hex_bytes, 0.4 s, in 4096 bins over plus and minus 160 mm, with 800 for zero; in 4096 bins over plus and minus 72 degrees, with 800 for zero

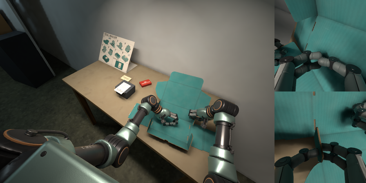R 355 629 392, -14 92 37, -90 -27 34, 0, tips 0 -11 129, 12 6 130, -12 6 132. L 238 672 373, 72 64 -25, -68 73 -8, 0, tips 0 4 128, 12 -4 131, -12 -4 130. Base. Camera 693, 0 71 70, 100 0 0

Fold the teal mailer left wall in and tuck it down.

7A27F681080F8157FFFFF8007F4800800800800800800800800800800800800800FFF800800800800800800800800800800800800
